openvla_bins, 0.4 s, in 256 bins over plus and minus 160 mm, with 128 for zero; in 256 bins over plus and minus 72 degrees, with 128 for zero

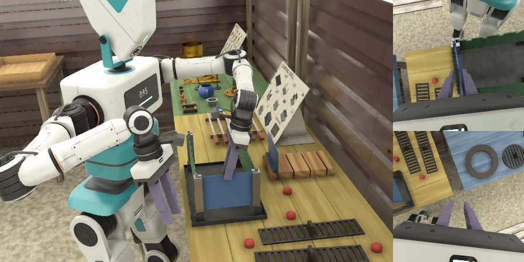R -63 208 1090, 28 90 32, -39 42 -82, 34. L 102 139 1432, -20 90 39, -10 -42 90, 26. Base. Camera 920, -6 -90 -43

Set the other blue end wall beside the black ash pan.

128 128 128 128 128 128 67 153 94 115 133 107 111 51 128 128 128
